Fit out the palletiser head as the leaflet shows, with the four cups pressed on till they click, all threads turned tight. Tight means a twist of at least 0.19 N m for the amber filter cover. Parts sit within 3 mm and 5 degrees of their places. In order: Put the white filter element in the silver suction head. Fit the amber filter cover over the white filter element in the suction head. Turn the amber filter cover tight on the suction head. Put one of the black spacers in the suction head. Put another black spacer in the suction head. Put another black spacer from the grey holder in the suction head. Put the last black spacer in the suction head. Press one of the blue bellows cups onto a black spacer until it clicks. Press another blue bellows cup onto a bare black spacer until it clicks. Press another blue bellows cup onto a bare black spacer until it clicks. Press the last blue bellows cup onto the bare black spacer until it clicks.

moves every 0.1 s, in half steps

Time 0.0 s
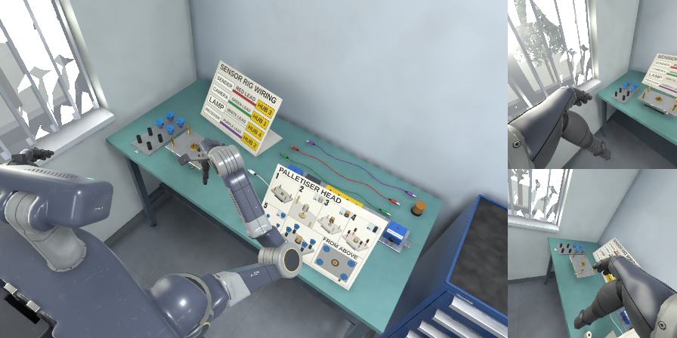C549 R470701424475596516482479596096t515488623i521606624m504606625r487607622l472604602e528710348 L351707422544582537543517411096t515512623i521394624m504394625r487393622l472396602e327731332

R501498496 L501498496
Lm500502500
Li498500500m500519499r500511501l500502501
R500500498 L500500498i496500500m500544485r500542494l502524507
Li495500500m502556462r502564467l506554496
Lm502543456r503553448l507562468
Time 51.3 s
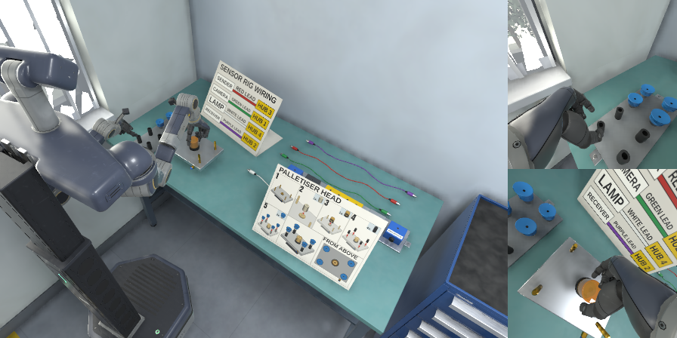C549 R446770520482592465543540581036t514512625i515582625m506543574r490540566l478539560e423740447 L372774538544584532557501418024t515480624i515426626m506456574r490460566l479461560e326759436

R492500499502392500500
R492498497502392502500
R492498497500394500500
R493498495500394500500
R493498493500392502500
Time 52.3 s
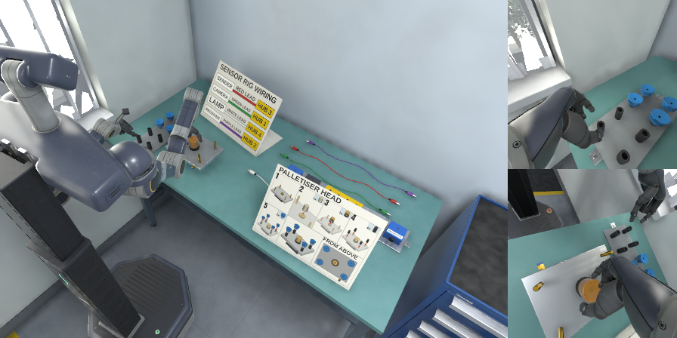C549 R445770519540592500408540500036t514512625i515582625m506543574r490540566l478539560e435734452 L372774538544584532557501418024t515480624i515426626m506456574r490460566l479461560e326759436

R501498490500394500500
R503498490500394500500
R505498491500392502500
R507498491500396502500t500505500i500495500
R507500493500412500500t500510500
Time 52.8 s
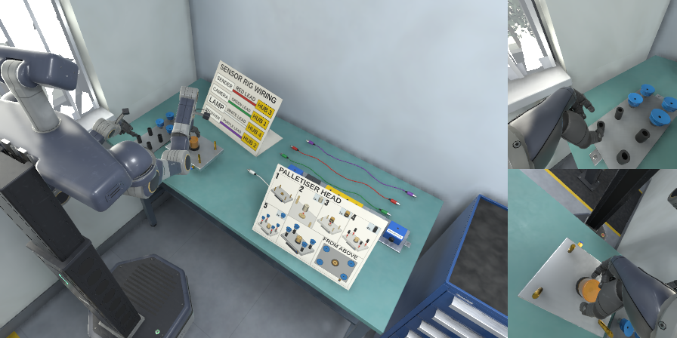C549 R445770519521592533450540423033t514514625i515580625m506543574r490540566l478539560e441732453 L372774538544584532557501418024t515480624i515426626m506456574r490460566l479461560e326759436

R505500495500434500500t500505500i500495500e522494499
R501498496500464500500t500499500i500495500
R498498498500498500500t500501500i500498500
R496500499500536500500t500510499i501491499m500500499r500500498l501500499
R494498501500566500500t501519496i502485497m500500497r500500497l501500497
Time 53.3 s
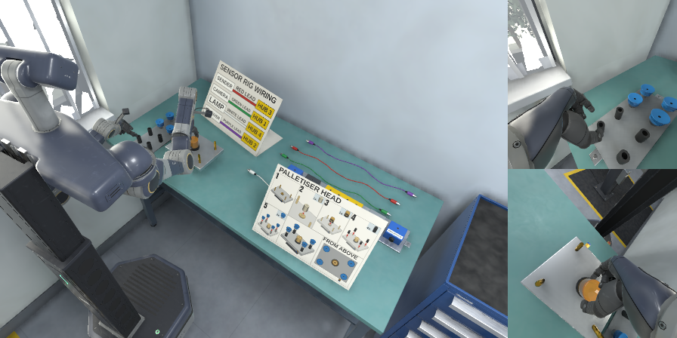C549 R445770519520592534453539421028t514517625i515576625m506543574r490540565l479539559e443732452 L372774538544584532557501418024t515480624i515426626m506456574r490460566l479461560e326759436

R494498503500590500500t502522496i502481496
R495498505500604500500m500500497r500500497
R495498505500608500500t502521496i502479496m500500497r500500497l501500497
R495498505502608498500m500500497
R497498506502608498500m500500497r500500497
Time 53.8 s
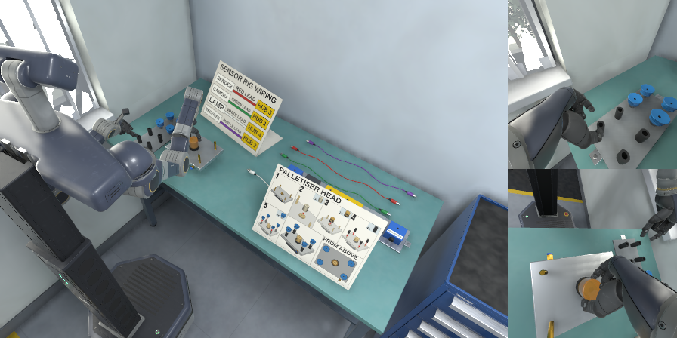C549 R445770519539592501408539495026t515519625i515575625m506543569r490540561l479539555e439733452 L373774538544584532557501418024t515480624i515426626m506456574r490460566l479461560e326759436

R501500506502608498500m500500497r500500497l500500498
R503500506500608498500
R503498506500608498500t502521495i502480495m500500497r500501497l500500498
R505498505500610498500
R507500505500610498500
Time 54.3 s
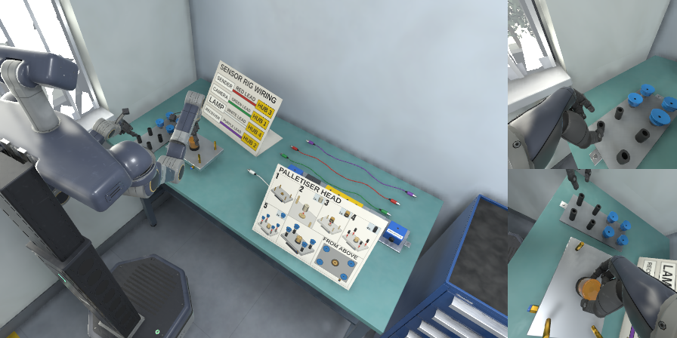C549 R445770520520592467449538577026t516518624i515575625m506543565r491541557l479539552e435738449 L372774538544584532557501418024t515480624i515426626m506456574r490460566l479461560e326759436

R508498503498608498500m500501498r499501499l500501499
R508498501498608498500
R508498499498608498500e472508496
R508498497498608498500m500501499r500502499l500501499e470504498
R509498495498608500500
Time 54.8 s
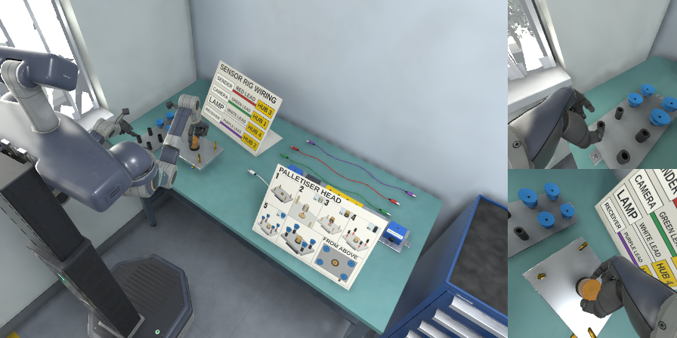C549 R446770520482592465540539583027t516518624i515574625m506545563r490542556l478541551e428741446 L372774538544584532557501418024t515480624i515426626m506456574r490460566l479461560e326759436

R507498495498608500500
R507498493498610500500
R505498491498610500500
R503498490498608502500
R503498490498604502500
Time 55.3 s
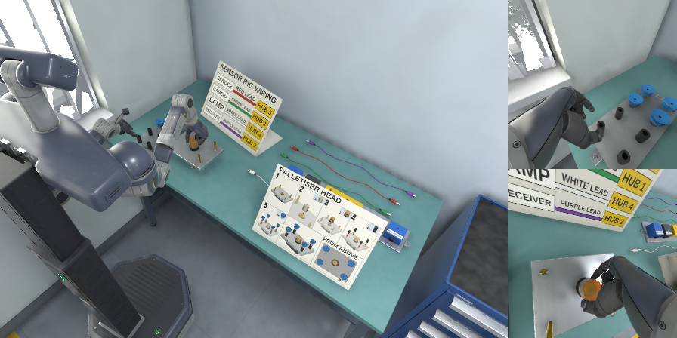C549 R446770519461592498592539508027t515518624i515574625m506545562r490543556l478541551e422740447 L372774538544584532557501418024t515480624i515426626m506456574r490460566l479461560e326759436

R501498490498590502500
R501498492498568502500
R501498494498536502500
hold
Rt506521496l500501500
